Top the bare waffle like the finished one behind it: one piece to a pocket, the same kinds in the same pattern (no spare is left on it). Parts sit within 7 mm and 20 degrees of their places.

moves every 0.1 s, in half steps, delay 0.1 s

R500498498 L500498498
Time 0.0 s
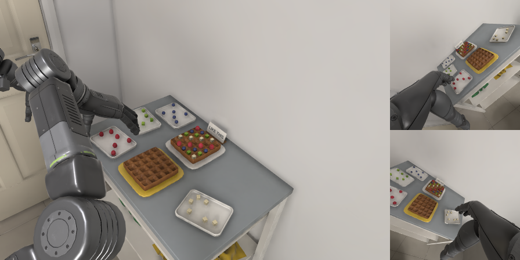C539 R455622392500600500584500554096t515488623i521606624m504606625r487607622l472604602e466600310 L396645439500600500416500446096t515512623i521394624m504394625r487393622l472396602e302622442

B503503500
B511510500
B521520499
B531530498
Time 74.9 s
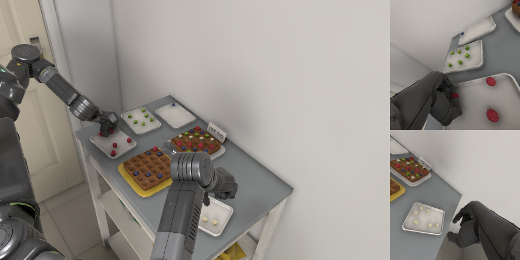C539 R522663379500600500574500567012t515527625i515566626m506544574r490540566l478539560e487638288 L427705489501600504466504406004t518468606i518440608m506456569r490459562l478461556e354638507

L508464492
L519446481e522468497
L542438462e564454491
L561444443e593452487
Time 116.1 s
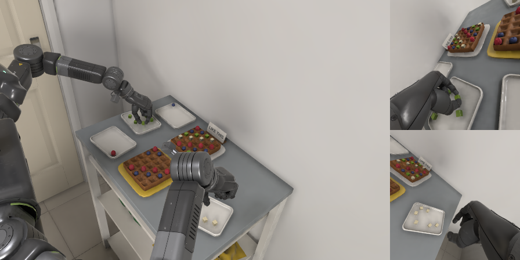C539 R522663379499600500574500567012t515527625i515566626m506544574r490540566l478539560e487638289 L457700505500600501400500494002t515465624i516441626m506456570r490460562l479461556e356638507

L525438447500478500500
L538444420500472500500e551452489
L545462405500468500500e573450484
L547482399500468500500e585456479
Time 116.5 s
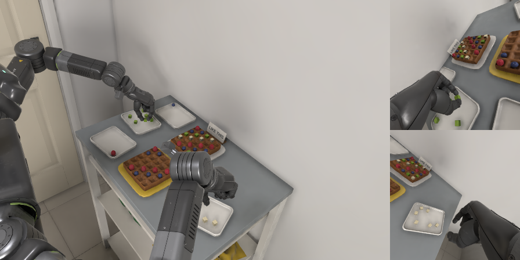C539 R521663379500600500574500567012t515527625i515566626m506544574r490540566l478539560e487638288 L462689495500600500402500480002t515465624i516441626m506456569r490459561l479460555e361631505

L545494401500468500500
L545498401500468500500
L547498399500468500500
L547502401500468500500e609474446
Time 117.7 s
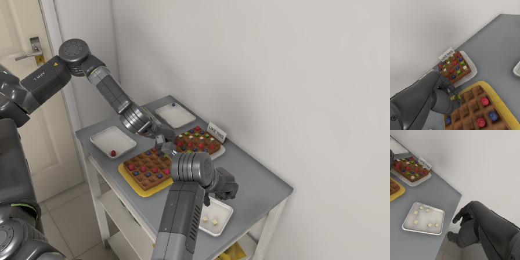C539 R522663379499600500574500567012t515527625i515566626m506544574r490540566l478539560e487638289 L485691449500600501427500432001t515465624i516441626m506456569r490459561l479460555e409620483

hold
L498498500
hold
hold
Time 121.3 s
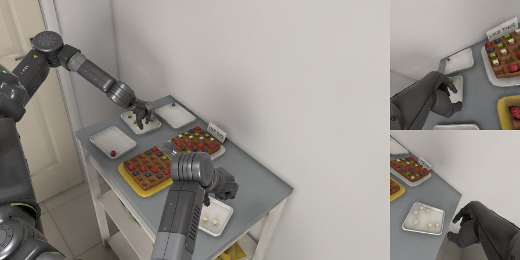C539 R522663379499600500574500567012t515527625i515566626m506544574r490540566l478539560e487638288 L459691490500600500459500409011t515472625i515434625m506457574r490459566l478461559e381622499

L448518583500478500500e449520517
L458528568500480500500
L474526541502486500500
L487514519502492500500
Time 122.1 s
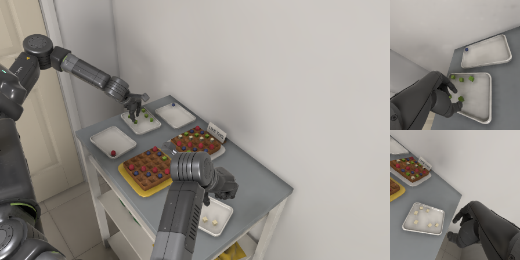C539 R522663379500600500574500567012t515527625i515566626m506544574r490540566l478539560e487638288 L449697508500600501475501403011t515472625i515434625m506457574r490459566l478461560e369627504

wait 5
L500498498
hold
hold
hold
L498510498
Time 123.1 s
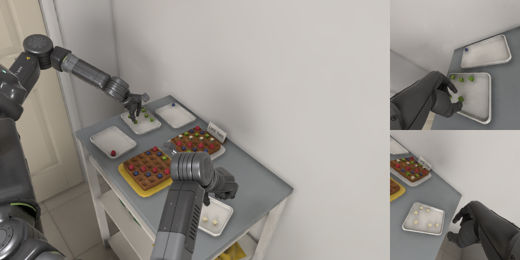C539 R522663379499600500574500567012t515527625i515566626m506544574r490540566l478539560e487638288 L449697508500600501475501403011t515472625i515434625m506457574r490459566l478461560e369627504

L496520496
L496520498
L498514500
hold
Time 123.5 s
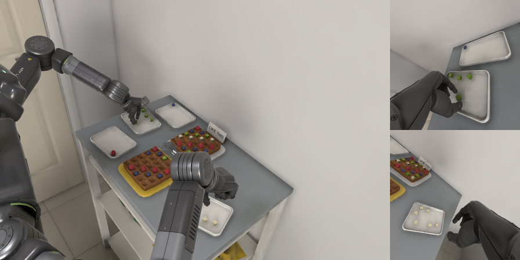C539 R522663379499600500574500567012t515527625i515566626m506544574r490540566l478539560e487638288 L449700507500600501475501403011t515472625i515434625m506457574r490459566l478461560e370629504

hold
L498498498
hold
Lt500496500i500501501
Lt500494500i500503501
L498500500t500494500i500505500
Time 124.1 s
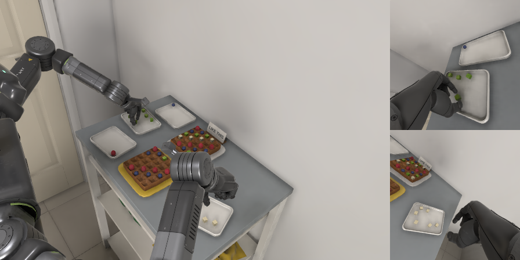C539 R522663379500600500574500567012t515527625i515566626m506544574r490540566l478539560e487638288 L449701507500600501475501403010t515471625i515434625m506457574r490459566l478461560e370629504

Lt500494500i500507500
Lt500495500i501507500
Lt500498500i500503500
Lt501495498i501505498m500500499r500500499l501500499
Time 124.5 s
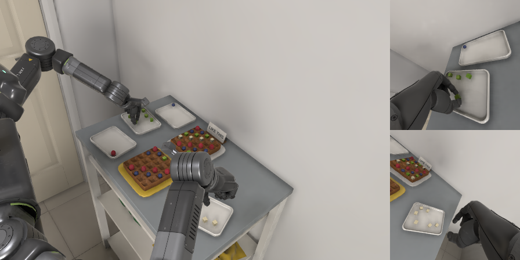C539 R522663379500600500574500567012t515527625i515566626m506544574r490540566l478539560e487638288 L449701507500600501475501403002t515465625i515440626m506457574r490459566l478461560e370629504

Lm500500497r500500497l501500497
Lt501492498i501507498
L500492498m500500497r500500497l500500497
L500482496
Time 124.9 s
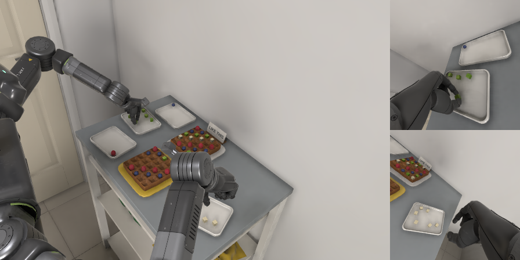C539 R522663379499600500574500567012t515527625i515566626m506544574r490540566l478539560e487638288 L449701507500600501475501403001t515464625i516441626m506456572r491459564l479461557e370629504

L503462488500506500500i501507498m500500497r499499498l500499498
L509446476500514500500e498472492
L521438447500520500500e511462487
L534444420500526500500e529466484
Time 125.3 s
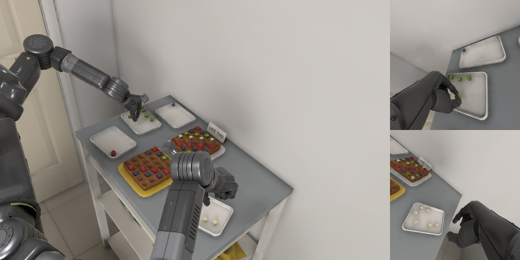C539 R522663379499600500574500567012t515527625i515566626m506544574r490540566l478539560e487638288 L450695505500600500471500404000t515464625i516441626m506456569r490459561l479460555e369626504

L539464404500530500500e545474482
L543482400500532500500e551480481
L543492398500532500500e559482477
L541498400498530500500e561490477
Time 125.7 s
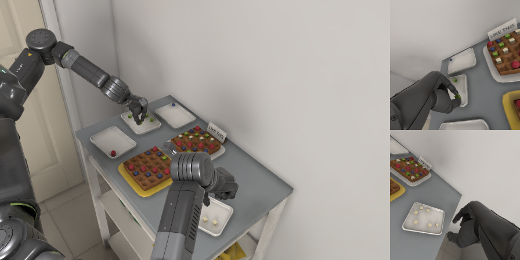C539 R522663379499600500574500567012t515527625i515566626m506544574r490540566l478539560e487638288 L458687486500600501451501413000t515464625i516441626m507456568r490459561l479460555e377620500

L541500398498530500500e563488473
L541502402500530500500
L541510404500532500500
L537516412498530500500
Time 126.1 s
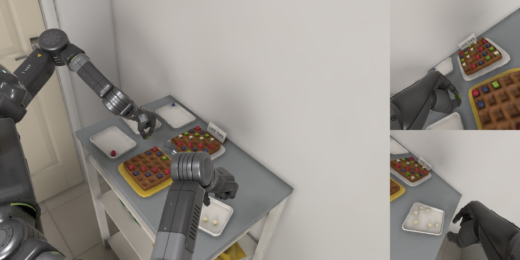C539 R522663379500600500574500567012t515527625i515566626m506544574r490540566l478539560e487638288 L467687465500600501433500425000t515464625i516441626m507456568r490459561l479460555e391617494

L525518435498524500500e543506478
L514512461500518498500e523502487
L505504486500510498500
hold
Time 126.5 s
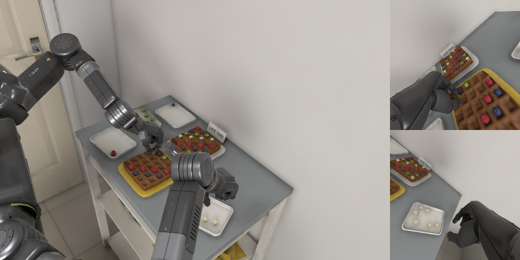C539 R522663379499600500574500567012t515527625i515566626m506544574r490540566l478539560e487638288 L474690451499600501421500438000t515464625i516441626m507456568r490459561l479460555e400618489

hold
L496498500
hold
hold
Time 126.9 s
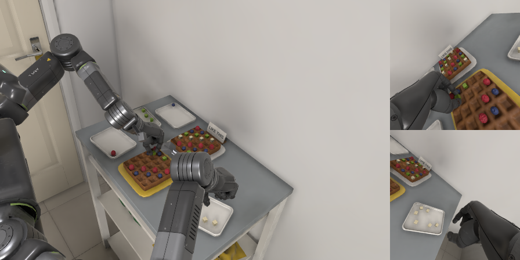C539 R522663379499600500574500567012t515527625i515566626m506544574r490540566l478539560e487638288 L474691450500600501420500440000t515464625i516441626m507456568r490459561l479460555e400619489

hold
L498498502
L498500502
L496506502500496500500
L494514500500492500500
L494516500
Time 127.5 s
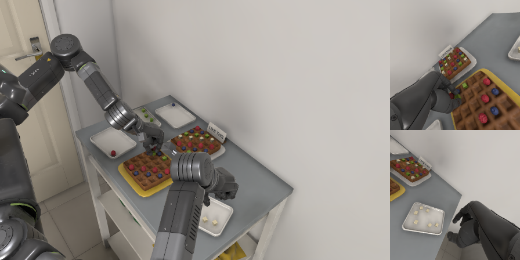C539 R522663379499600500574500567012t515527625i515566626m506544574r490540566l478539560e487638288 L474691451500600501421500439000t515464625i516441626m507456568r490459561l479460555e401619489

L496514500
hold
hold
L498498500
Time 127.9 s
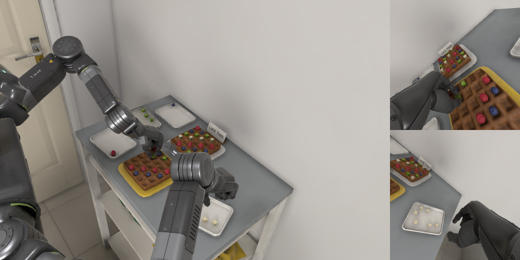C539 R522663379499600500574500567012t515527625i515566626m506544574r490540566l478539560e487638288 L474694450500600501422500437000t515464625i516441626m507456568r490459561l479460555e402621489

hold
Lr500500499
hold
L496500500t500501500i500499500m500500501r500500501l500501501
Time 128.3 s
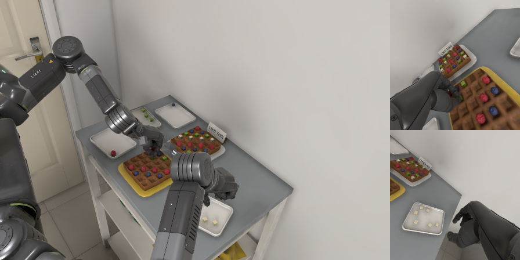C539 R522663379499600500574500567012t515527625i515566626m506544574r490540566l478539560e487638288 L474694450500600501422500437000t516459624i516446625m506456568r490459561l479460555e402621489

L496502500t499507501i499494501m500501503r500500502l500500502
Lt500510501i499491501m500500505l500500503
L498500500t500510501m500500505r500500502
L498494500t500508500m500500502r500500502l500500502
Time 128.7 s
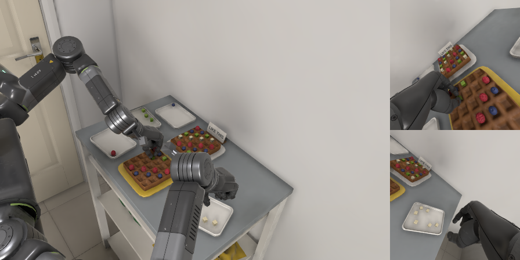C539 R522663379499600500574500567012t515527625i515566626m506544574r490540566l478539560e487638288 L474695450500600501422500437000t515464624i516441625m507457571r490459562l478460557e402621489

L496486502500498500500t500505500m500500501r500500502
L493474510500494498500t500502500r500500502
L487466523500490498500t500499500l501501501
L474470547500486500500r500501501e461482516
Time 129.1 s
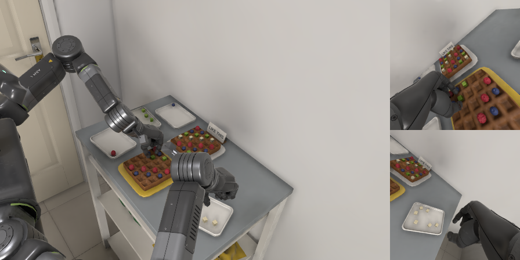C539 R522663379499600500574500567012t515527625i515566626m506544574r490540566l478539560e487638288 L473692451500600501424500436010t515472624i516437625m507457574r490459565l478460559e401620489

L464482572500482500500
L457492586500478500500
L455496591500478500500
L455496591500480500500e435508527
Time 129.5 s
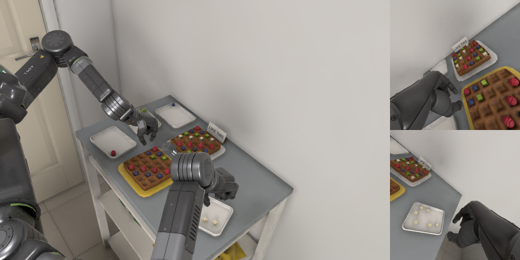C539 R522663379499600500574500567012t515527625i515566626m506544574r490540566l478539560e487638288 L467688464500600500432500426008t515470624i516437625m507457574r490460566l479461559e390618495

L455498589500480500500e433508526
L457498588500478500500e437514523
L457498588500478500500e439514519
L457498590502478500500e439514517
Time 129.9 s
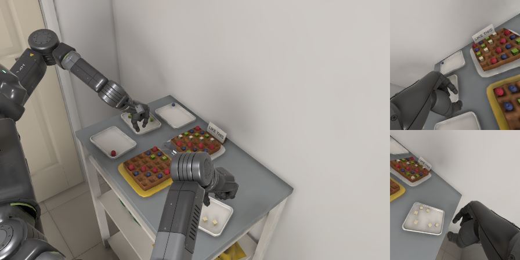C539 R522663379499600500574500567012t515527625i515566626m506544574r490540566l478539560e487638288 L459688481500600500443500418008t515470624i516437625m507457574r490460566l479461559e376621500

L455498591502478500500e445516513
L455504591500478500500e445522513
L457516588500480500500e452524511
L460530580502480500500e466524508
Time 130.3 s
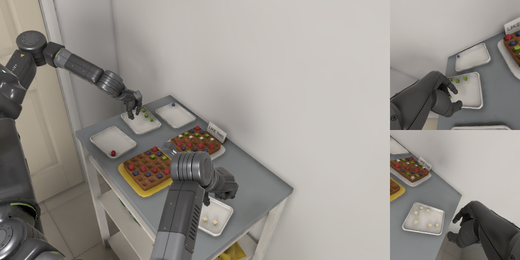C539 R522663379499600500574500567012t515527625i515566626m506544574r490540566l478539560e487638288 L449688502500600500458500409008t515470624i516437625m507457574r490460566l479461559e364625504

L466538568502480500500
L478530539500486500500
L491518517
Le502510502
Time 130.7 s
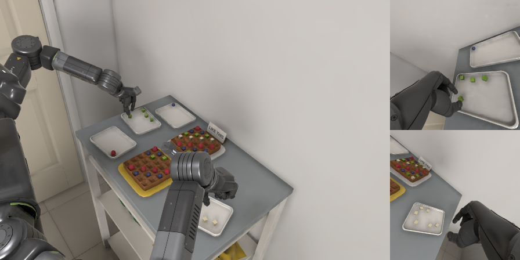C539 R522663379499600500574500567012t515527625i515566626m506544574r490540566l478539560e487638288 L442695516500600500470500405008t515470624i516437625m507457574r490460566l479461559e358629505

hold
hold
hold
L498498498
hold
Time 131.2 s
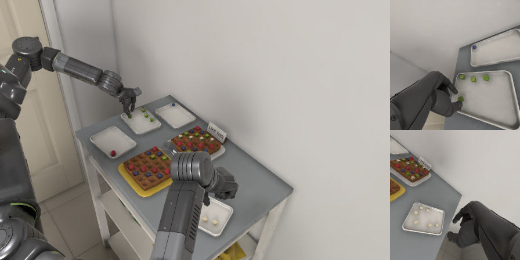C539 R522663379500600500574500567012t515527625i515566626m506544574r490540566l478539560e487638289 L442697517500600500471500404008t515470624i516437625m507457574r490460566l479461559e358631505

hold
L496510498t500502500i500498500
L494520498500502500500
L494520498
L498512500
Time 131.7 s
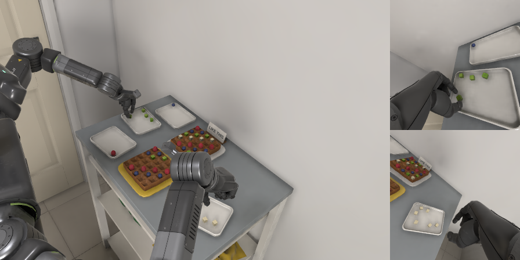C539 R522663379499600500574500567012t515527625i515566626m506544574r490540566l478539560e487638289 L441700517500600500470500405011t515472624i516436625m507457574r490460566l479461559e358632506

L498506500
hold
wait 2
L498498498t500494500i500505500
L498500498
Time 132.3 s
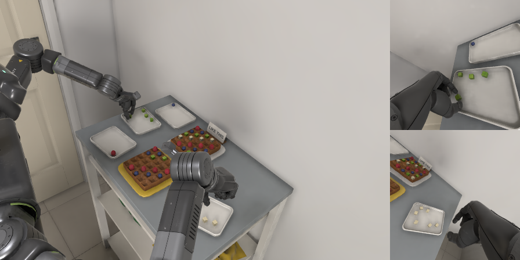C539 R522663379500600500574500567012t515527625i515566626m506544574r490540566l478539560e487638289 L441701517500600500470500405011t515472624i516436625m507457574r490460566l479461559e358632506

Lt500495500i500505500
Lt500495500i501506500
Lt500495500
Lt500497499i500504499
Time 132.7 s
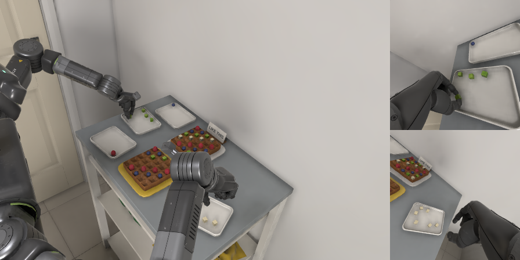C539 R522663379499600500574500567012t515527625i515566626m506544574r490540566l478539560e487638289 L441701517500600500470500405002t515466625i516441626m507457574r490460566l479461559e358633506

Lt500496498i500504498m500500497r500500498l500500498
L500498500r500500497
L500492500m500500497r500500497l500500497
L500482496m500500497r500500497
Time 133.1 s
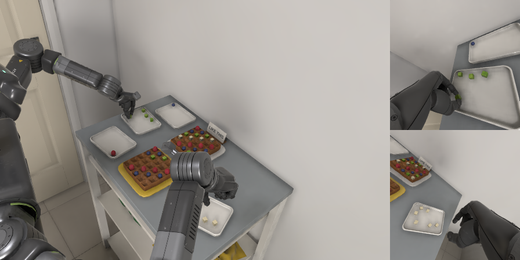C539 R522663379499600500574500567012t515527625i515566626m506544574r490540566l478539560e487638289 L441701517500600500470500405002t515466624i516442626m507457572r490460564l479461558e358633506

L501462486500506500500
L506444472500512500500t501497499m500500498r500499498l500499499
L517438445502518500500
L526444417500522500500e526466491
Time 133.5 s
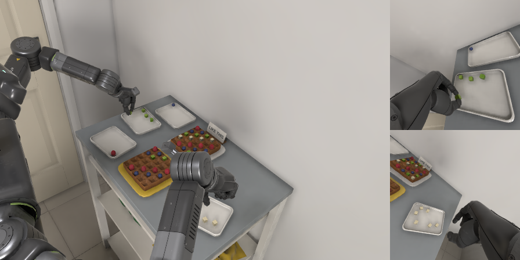C539 R522663379500600500574500567012t515527625i515566626m506544574r490540566l478539560e487638288 L443693513500600500465500406002t515466624i516442625m507456569r490459561l478460556e357631505

L533462400500526500500e540468490
L535482396500526500500e548472489
L532496394500526500500e553478489
L533498396500526500500e561478485
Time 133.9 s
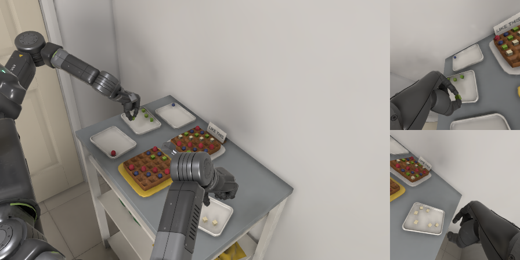C539 R522663379499600500574500567012t515527625i515566626m506544574r490540566l478539560e487638288 L450687492500600501448501414002t515466624i516442625m507456569r490459561l478460555e364624504

L533498398498524500500
L533498396498526500500
L532500394498526500500
L533502396500526500500e573484470
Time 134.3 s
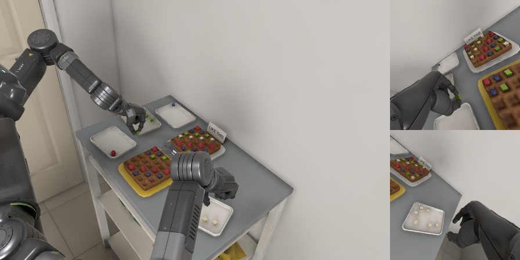C539 R522663379499600500574500567012t515527625i515566626m506544574r490540566l478539560e487638289 L457687470500600501433500426002t515466624i516442625m507456569r490459561l478460555e377620500

L529510408500524500500e567488470
L524516423500524500500e555498477
L514516453498516498500e533504486
L503512482498508498500
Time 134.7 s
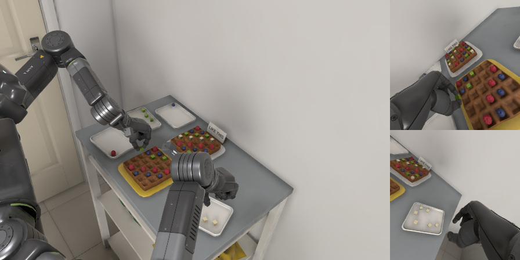C539 R522663379499600500574500567012t515527625i515566626m506544574r490540566l478539560e487638288 L463689452499600501421500438002t515466624i516442625m507456569r490459561l478460555e392618494

L498506498
hold
L498498500500500500500
hold
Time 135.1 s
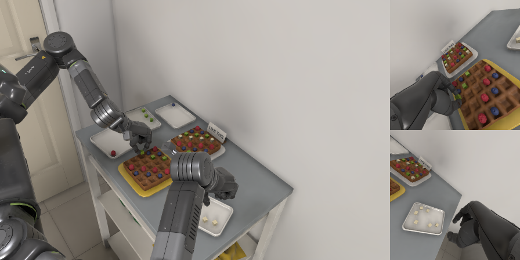C539 R522663379499600500574500567012t515527625i515566626m506544574r490540566l478539560e487638288 L464691451500600500420500440002t515466624i516442625m507456569r490459561l478460555e394619493

hold
hold
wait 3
L496498502
hold
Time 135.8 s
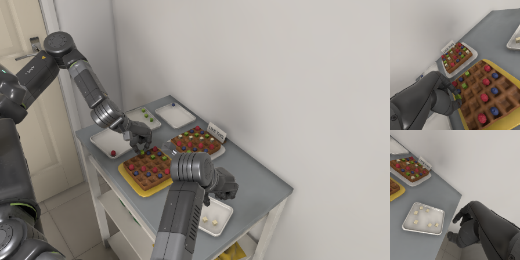C539 R522663379499600500574500567012t515527625i515566626m506544574r490540566l478539560e487638288 L464691451500600501420500440002t515466624i516442625m507456569r490459561l478460555e394619493

hold
hold
L496508504500502500500
L494516504
L494518504
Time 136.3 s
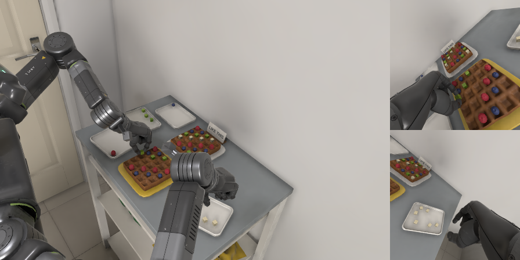C539 R522663379499600500574500567012t515527625i515566626m506544574r490540566l478539560e487638288 L463692452500600501420500440002t515466624i516442625m507456569r490459561l478460555e393620494

L496512502
L496506500
hold
hold
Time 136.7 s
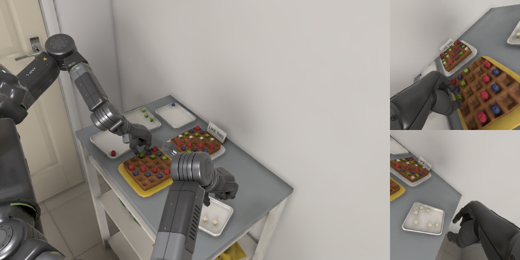C539 R522663379499600500574500567012t515527625i515566626m506544574r490540566l478539560e487638288 L463694452500600500420500440002t515466624i516442625m507456569r490459561l478460555e394621494

L498498500
Li500502499
Lt500499500i500501500
L498500500t500501500i500499500
Lt500502500i500499500
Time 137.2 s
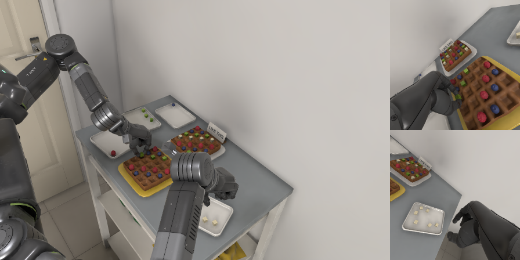C539 R522663379499600500574500567012t515527625i515566626m506544574r490540566l478539560e487638288 L463695452500600501420500440003t515466624i516441626m507456569r490459561l478460555e394621494

Lt500502500i500498500
L498494500t500502500i499497500
L498488500i499497500m500500501r500500501
L498480502m500500502r500500502l500500502
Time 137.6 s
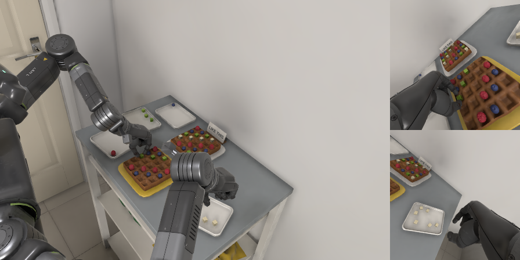C539 R522663379499600500574500567012t515527625i515566626m506544574r490540566l478539560e487638288 L463695452500600501420500440006t515469624i516439626m507456569r490459561l478460555e394621494

L498478506500496500500m500501503
L499482522500484500500i500499500m500501503r500500502
L498490542500470500500m499500502r500500502l500500502
L499496562500462498500m499500502r500500502e488496505
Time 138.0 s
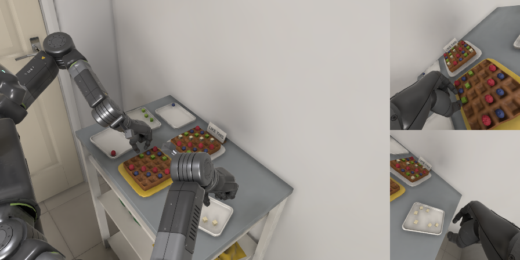C539 R522663379499600500574500567012t515527625i515566626m506544574r490540566l478539560e487638288 L463691455499600500425500434007t515469624i515437625m507457572r490459563l478460557e393620494

L500498574500460500500m500499502r500500502l501500501
L500498578500460500500
L500498578500460500500r500501501l501501501
L500498578502460500500
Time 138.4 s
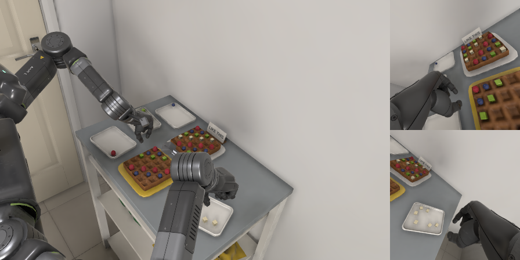C539 R522663379499600500574500567012t515527625i515566626m506544574r490540566l478539560e487638288 L464691470500600500447500415008t515469624i515437626m507456574r490459565l479460559e390620495

L500498576502460500500
L500498578502460500500e498502502
L500498578500460498500e500500500
L500496578500460498500
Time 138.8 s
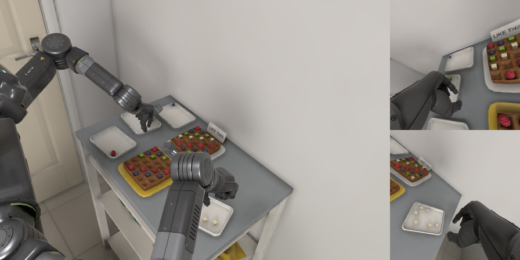C539 R522663379500600500574500567012t515527625i515566626m506544574r490540566l478539560e487638288 L464691486499600500473500404008t515469624i515437626m507456574r490460566l479461560e389622497

L500498578500460500500
L500502576502460500500
L502508576502460500500
L502518570502460500500
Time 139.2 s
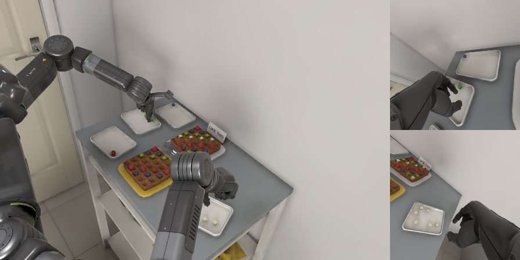C539 R522663379499600500574500567012t515527625i515566626m506544574r490540566l478539560e487638288 L465691503500600500502500400008t515469624i515437626m507456574r490460566l479461560e390624497

L499526558500464500500
L498524534500476500500
L499516516502488500500
L498506502502496498500
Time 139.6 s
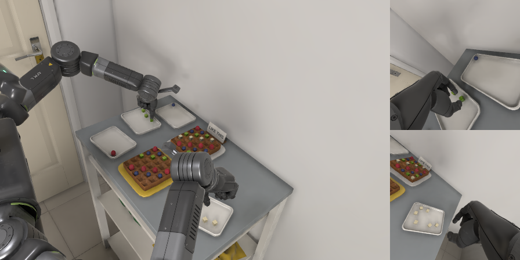C539 R522663379499600500574500567012t515527625i515566626m506544574r490540566l478539560e487638288 L465696513499600500524500403008t515469624i515437626m507456574r490460566l479461560e394628496

hold
L498496500500500500500
hold
hold
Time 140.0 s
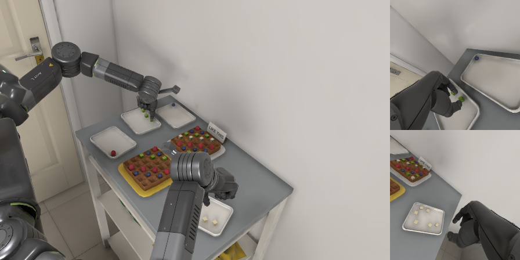C539 R522663379500600500574500567012t515527625i515566626m506544574r490540566l478539560e487638288 L465697513500600501525501403008t515469624i515437626m507456574r490460566l479461560e395629496

hold
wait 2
L496510498500496500500t500502500i500498500
L496520496500494500500e506506498
L496520496e508506498
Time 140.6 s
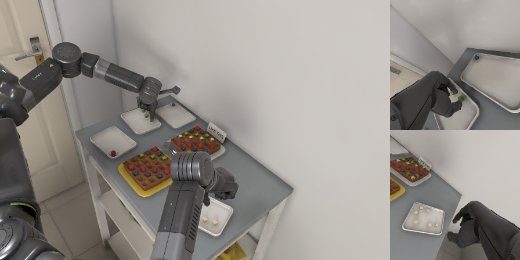C539 R522663379500600500574500567012t515527625i515566626m506544574r490540566l478539560e487638288 L465698513499600500527501404009t515470624i515436626m507456574r490460566l479461560e395630496

L498514498e502506500
Le504506500
hold
hold
